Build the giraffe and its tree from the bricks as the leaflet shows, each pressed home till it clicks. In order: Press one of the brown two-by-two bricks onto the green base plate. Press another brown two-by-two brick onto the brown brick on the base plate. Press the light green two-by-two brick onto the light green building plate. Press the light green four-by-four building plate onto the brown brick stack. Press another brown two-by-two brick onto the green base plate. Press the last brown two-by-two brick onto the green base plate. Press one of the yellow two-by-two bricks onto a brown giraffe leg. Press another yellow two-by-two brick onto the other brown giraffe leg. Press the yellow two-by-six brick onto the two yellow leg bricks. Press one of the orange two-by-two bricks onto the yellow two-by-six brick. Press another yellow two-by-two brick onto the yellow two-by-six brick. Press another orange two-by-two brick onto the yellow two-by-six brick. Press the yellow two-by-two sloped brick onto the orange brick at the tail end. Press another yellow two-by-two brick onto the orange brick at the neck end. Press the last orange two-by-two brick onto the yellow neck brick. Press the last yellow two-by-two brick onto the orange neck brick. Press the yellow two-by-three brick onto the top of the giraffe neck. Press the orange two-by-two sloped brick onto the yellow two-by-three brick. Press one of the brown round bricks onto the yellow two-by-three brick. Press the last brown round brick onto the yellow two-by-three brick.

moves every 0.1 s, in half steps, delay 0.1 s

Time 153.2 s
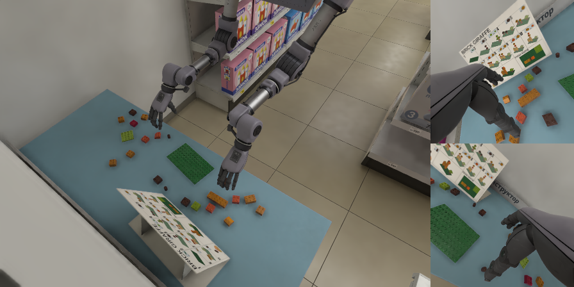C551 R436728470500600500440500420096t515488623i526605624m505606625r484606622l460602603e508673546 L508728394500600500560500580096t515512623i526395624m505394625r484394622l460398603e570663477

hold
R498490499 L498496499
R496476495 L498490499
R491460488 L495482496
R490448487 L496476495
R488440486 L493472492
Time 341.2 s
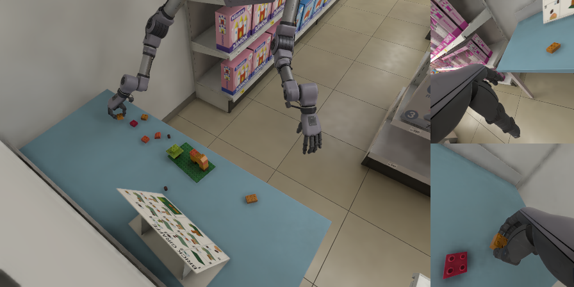C551 R359764514497600499406497467026t515526624i522567625m505567625r488543556l472540551e421671580 L592737440500600500486500599096t515512623i526395624m505394625r484394622l460398603e575682543

R582486445500490498500
R595486437500488498500t503528490i499485496m500485494
R602484433500486500500
R606484430500486500500
R606482430500488498500
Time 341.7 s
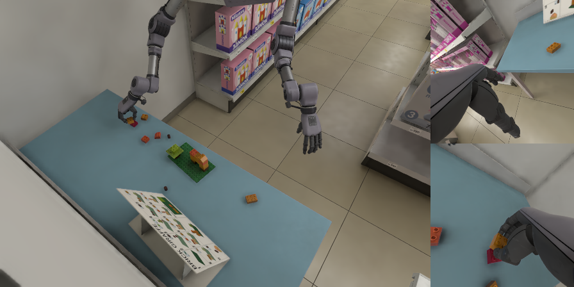C551 R381760499497600498409496458026t515526624i522567626m505567625r488543556l472540550e427676580 L592737440500600500486500599096t515512623i526395624m505394625r484394622l460398603e575682543

R604482430500488498500t503527490m500486494
R604482430500486500500
R602484433500486500500t503526491i499486495
R604484432500488498500
R606484430500488498500
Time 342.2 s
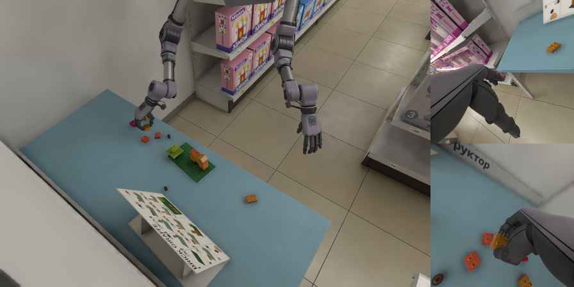C551 R408756482497600498414497448026t515526624i522567625m505567625r488543556l472540550e442686573 L592737440500600500486500599096t515512623i526395624m505394625r484394622l460398603e575682543

R606484428500486500500t503528490
R604484430500486500500t503530489i499485495m500485494
R604482430500486500500
R604482432500488498500
R604484432500488498500
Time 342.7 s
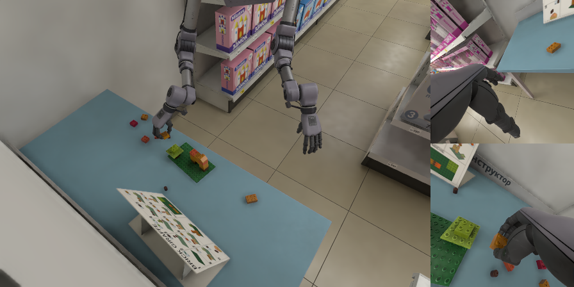C551 R435751464498600498421497439026t514526624i522567625m505567625r488543556l472540550e463693560 L592737440500600500486500599096t515512623i526395624m505394625r484394622l460398603e575682543

R604484432498488500500
R600484433498488500500
R595484437500488500500
R580488445500490498500
R559496460500492498500
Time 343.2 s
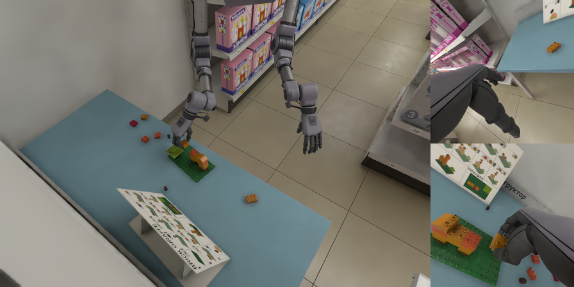C551 R460747447498600498428497431026t514526624i522567625m505567625r488543556l472540550e482692546 L592737440500600500486500599096t515512623i526395624m505394625r484394622l460398603e575682543

R535510477
R517520490500498500500
R506518497
R502508500
hold
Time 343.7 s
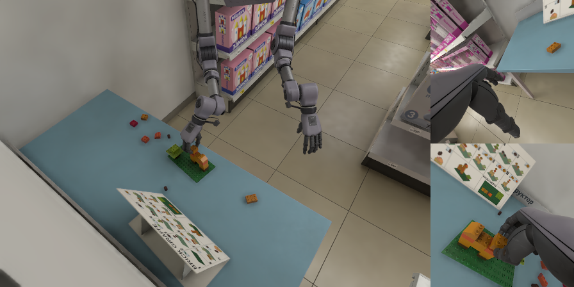C551 R467750442499600497430497429026t514526624i522567625m505567625r488543556l472540550e486691543 L592737440500600500486500599096t515512623i526395624m505394625r484394622l460398603e575682543

hold
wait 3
R498502500
R496504499502498502500
R496506499
R498506498
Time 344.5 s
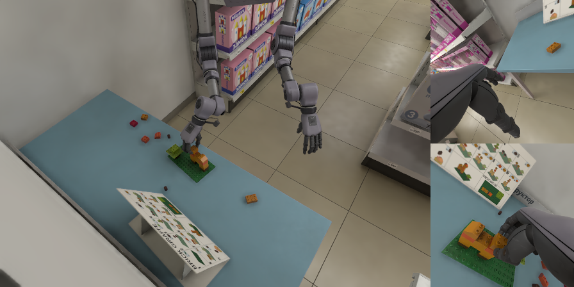C551 R467750442498600498430497428026t514526624i522567625m505567625r488543556l472540550e485691542 L592737440500600500486500599096t515512623i526395624m505394625r484394622l460398603e575682543

R500504500
R500504500
R500506500t505530489
R500506500
R500510502
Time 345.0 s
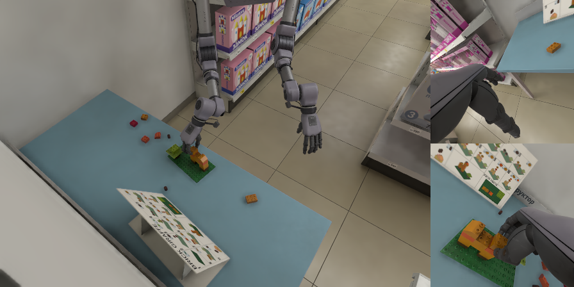C551 R467751442498600498431497428026t514526624i522566625m505567625r488543556l472540550e485691542 L592737440500600500486500599096t515512623i526395624m505394625r484394622l460398603e575682543

R501512504
hold
Rt504532488m500485494
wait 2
R500504502
R500496502
R500492502500502498500
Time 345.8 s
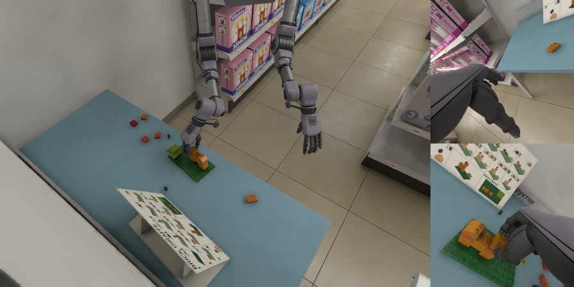C551 R467751442498600498431497428026t515526624i522567625m505567625r488543556l472540550e485691542 L592737440500600500486500599096t515512623i526395624m505394625r484394622l460398603e575682543

R500490500
R500492498500500500500
hold
hold
hold
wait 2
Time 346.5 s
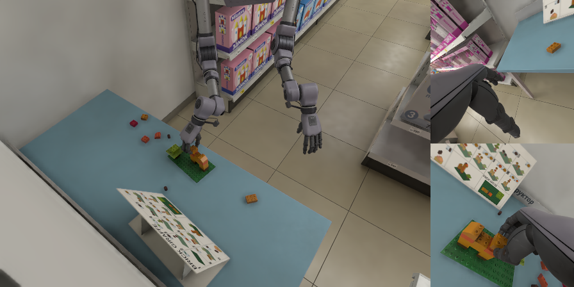C551 R467750442498600498430498428026t515526624i522567625m505567625r488543556l472540550e485691542 L592737440500600500486500599096t515512623i526395624m505394625r484394622l460398603e575682543

hold
R502504500
R502508500500502502500
R502508500
R500506500
R500506500
R500508502
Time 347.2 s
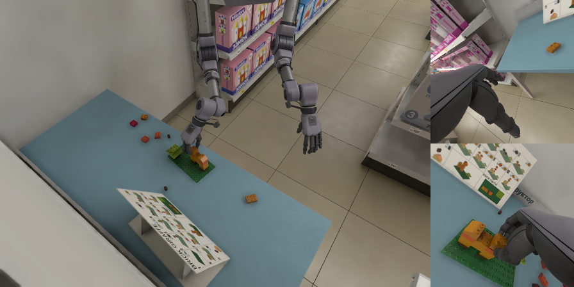C551 R467751442498600498430497429026t515526624i522567625m505567625r488543556l472540550e486691541 L592737440500600500486500599096t515512623i526395624m505394625r484394622l460398603e575682543

R500508502
R500510502
hold
hold
R501512504
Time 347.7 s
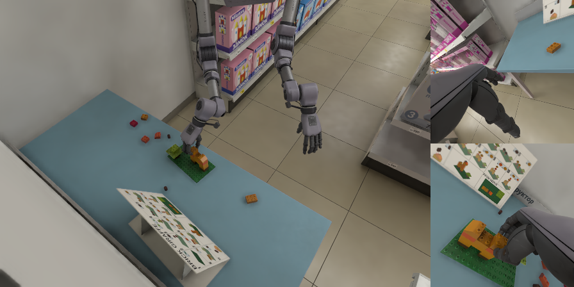C551 R467752442497600498430497429026t514526624i522566625m505566625r488543556l472540550e486691541 L592737440500600500486500599096t515512623i526395624m505394625r484394622l460398603e575682543

R501516506
R501520506
R501520508
hold
Ri499484495m500484494
hold
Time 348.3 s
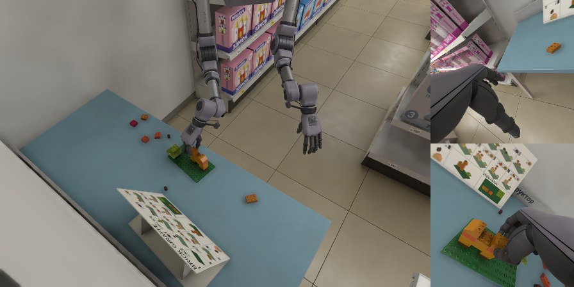C551 R467752442497600498430496429026t514526624i522566625m505566625r488543556l472540550e486691542 L592737440500600500486500599096t515512623i526395624m505394625r484394622l460398603e576682543

hold
R501508504t502517495i499492498m500492497
R500500502t500501500i500500501m500499500
R500498500t500499500i500501500m500501500
hold
Rt500500499i500500499m500500499
R500498500t500499500i500501500m500501500
R500482500t500496500i500505500m500505500
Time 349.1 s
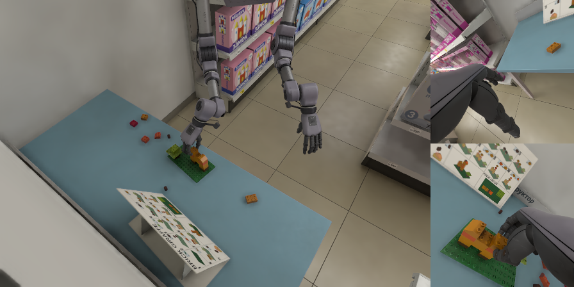C551 R467752442498600498430497429030t514523624i522568625m505568625r488543556l472540550e486691541 L592737440500600500486500599096t515512623i526395624m505394625r484394622l460398603e575682543

R498464500t500492500i501510500m500509500r500498505l500499504
R491462505t501490500i501511500m500511500r500497506
R477474513502498500500i501508500r500498508l500499504
R457492524502496500500r500499506l500499504
R436506532500494500500i500501500l500499504
